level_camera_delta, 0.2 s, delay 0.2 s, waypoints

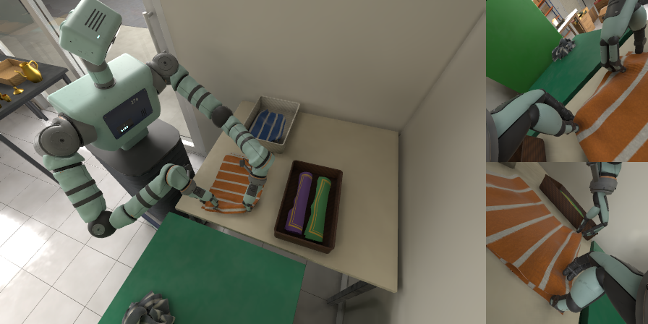R -192 824 427, 4 100 -2, 92 -5 -38, 38, tips 13 14 104, 17 65 105, 3 65 105. L -27 790 393, -1 100 -3, 38 3 92, 0, tips 13 -31 106, 17 -43 106, 5 -43 107. Base. Camera 838, -5 79 61, 100 7 0

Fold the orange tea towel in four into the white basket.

R502502499500500501488t500505500i500495500m500492500 L500500499500500500500t502473489i499515493m499512493 B501500500
